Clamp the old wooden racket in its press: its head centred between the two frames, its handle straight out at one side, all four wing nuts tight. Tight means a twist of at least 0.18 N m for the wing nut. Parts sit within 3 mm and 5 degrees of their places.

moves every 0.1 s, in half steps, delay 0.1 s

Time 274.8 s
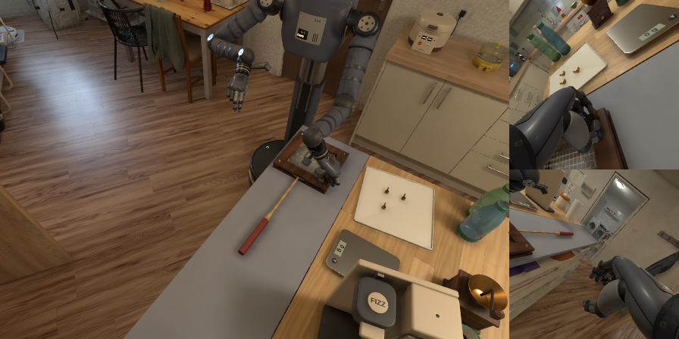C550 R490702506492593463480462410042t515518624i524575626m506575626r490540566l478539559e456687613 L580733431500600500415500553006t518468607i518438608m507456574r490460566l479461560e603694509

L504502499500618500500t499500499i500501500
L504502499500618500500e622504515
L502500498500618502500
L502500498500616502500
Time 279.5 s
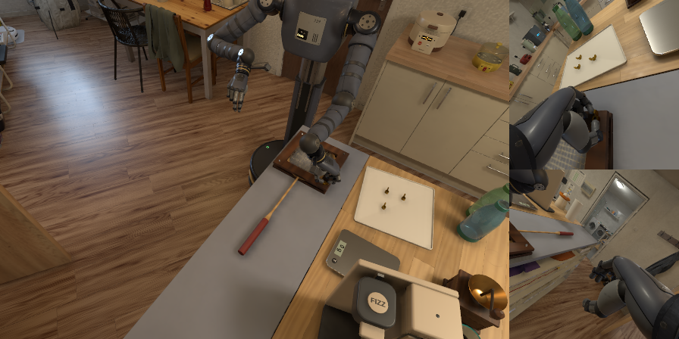C550 R489702506492593463480462410042t515518624i524575626m506575626r490540566l478539559e456687613 L580733431499600500401499517005t518468606i518439608m507456574r490460566l479461560e598686501

L504504499500612500500
L504502499500616500500
L504502499500618500500t498499500
L504502499500618500500e624492513
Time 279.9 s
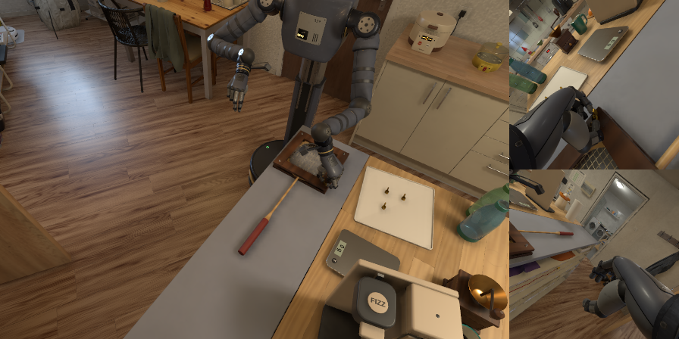C550 R490702506492593463480462410042t515518624i524575626m506575626r490540566l478539559e456687613 L581733431500600501448500585006t519468606i518439608m507456574r490460566l479461560e621696508

L504502499500618502500
L504500497500616502500
L501498496498606502500t498499500
L501498496501594504500
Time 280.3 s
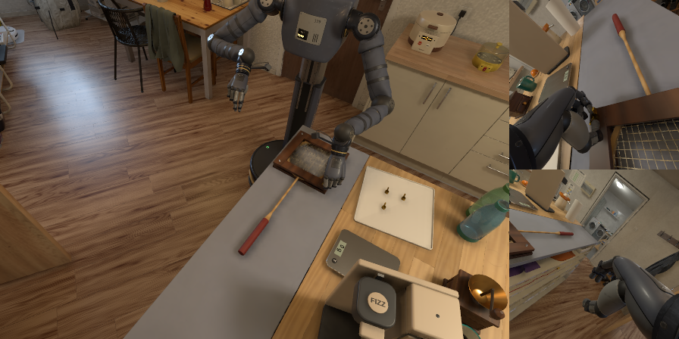C550 R490702506492593463480462410042t515518624i524575626m506575626r490540566l478539559e456687613 L581734431502600501533499594005t518468606i518438608m507456574r490460566l479461560e645692509

L499498496501588504500
L499498496500586502500e509458470
L501498496500584502500t499500500i500501500
L501498496500586502500
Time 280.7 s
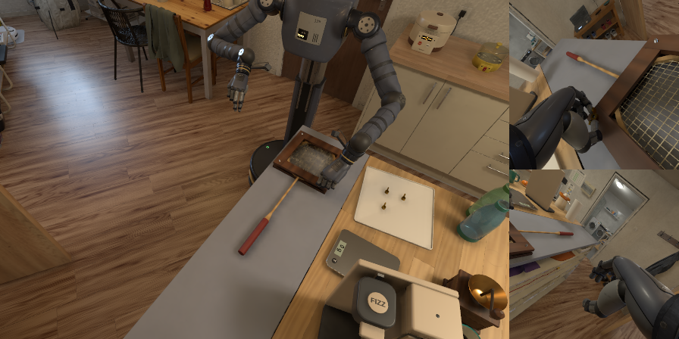C550 R490702506492593463480462410042t515518624i524575626m506575626r490540566l478539559e456687613 L580734430502600500585498553005t517467606i518438608m507456574r490460566l479461560e651683504

L500500498500590502500
L498500498500584502500
L498498498500568502500t500501500
L498496500500530502500t501500500
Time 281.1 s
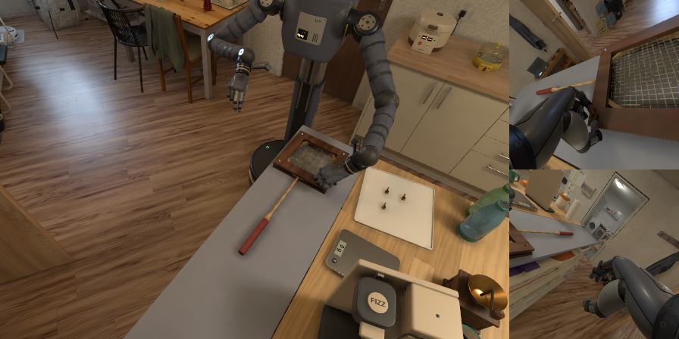C550 R490702506492593463480462410042t515518624i524575626m506575626r490540566l478539559e456687613 L580734430500600500600500492006t517468607i518438608m507456574r490460566l479461560e640678495

L500494500500478500500
L504490499500438500500
L504488501500416500500
L501486504500408500500e548542553
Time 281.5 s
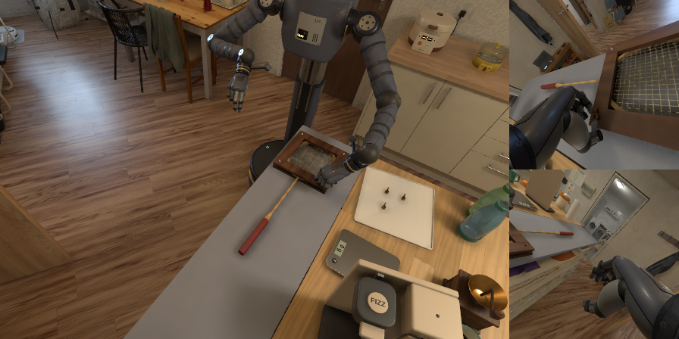C550 R490702506492593463480462410042t515518624i524575626m506575626r490540566l478539559e456687613 L580733430501600500599499516005t517468607i518438608m507456574r490460566l479461560e642678497

L498486502500408500500e511566561
L500488500500406500500e491562552
L502492500500402500500e481550540
L502496502500400500500
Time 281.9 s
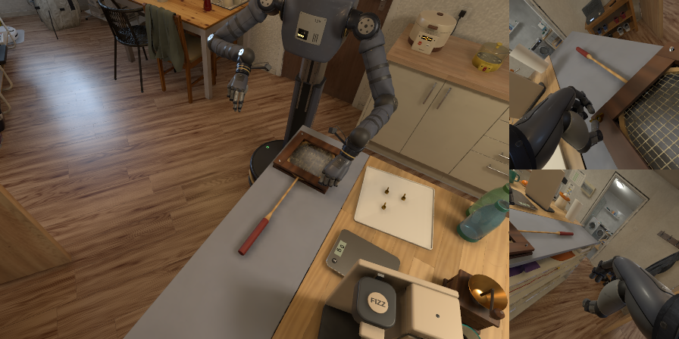C550 R490702506492593463480462410042t515518624i524575626m506575626r490540566l478539559e456687613 L581730430500600501564499576005t517468607i518439608m507456574r490460566l479461560e647689508

L502500502500396498500
L500502502500390498500
L498502502500384498500
L498500502502382498500
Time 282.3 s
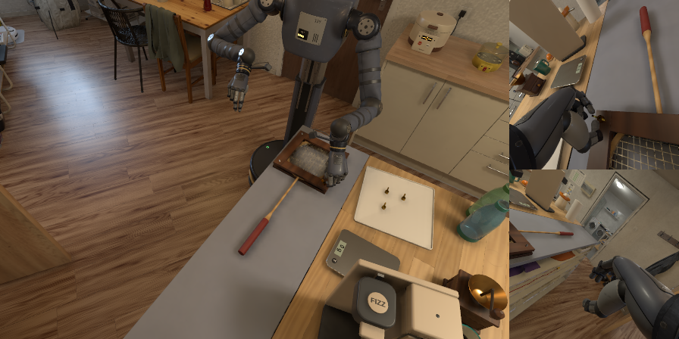C550 R490702506492593463480462410042t515518624i524575626m506575626r490540566l478539559e456687613 L581729430499600500488500599005t517468607i518439608m507456574r490460566l479461560e635698513

L496500503502382498500
L497502505502382498500e387466467
L497502505502386498500
L496502503501394496500
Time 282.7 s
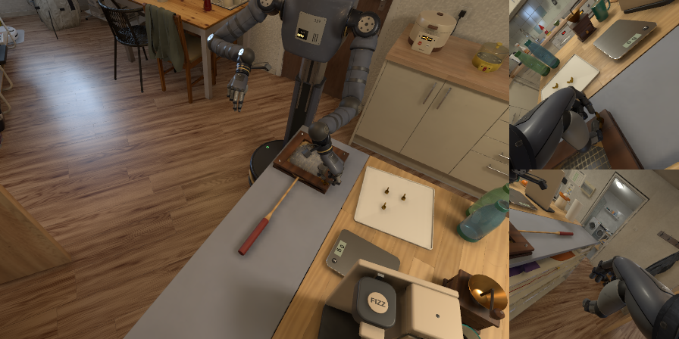C550 R490702506492593463480462410042t515518624i524575626m506575626r490540566l478539559e456687613 L581730431498600499415499553005t517468607i518439608m507456574r490460566l479461560e611697510

L495508505504408497500
L494512503504428499500
L496514503
L500514502500518498500
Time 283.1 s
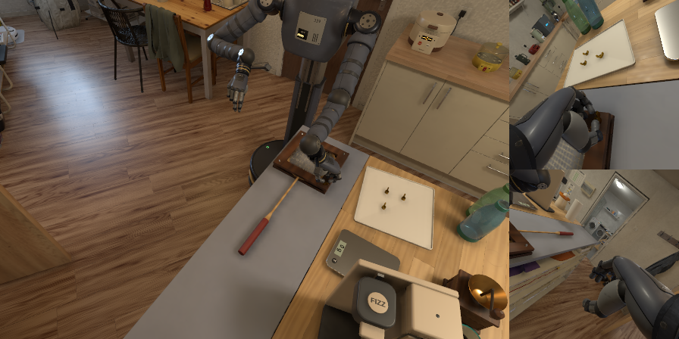C550 R490702506492593463480462410042t515518624i524575626m506575626r490540566l478539559e456687613 L580732431499600500400499493005t517468607i518439608m507456574r490460566l479461560e593683502

L504512501500562500500e548562532
L504506501500590500500e578574541
L504504501500608500500
L504504501502616500500
